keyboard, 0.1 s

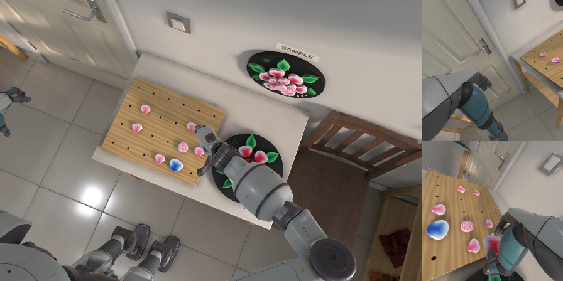R -12 1330 297, 1 100 2, -44 -1 90, 26, tips 25 26 134, 25 90 135, 9 56 79. L -701 1176 370, 0 100 1, -36 1 -93, 119, tips 22 14 152, 30 -130 154, 6 -130 154. Base. Camera 1412, 0 97 23, 100 0 0

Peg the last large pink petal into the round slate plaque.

R> d15 f1 s9 q3 x15
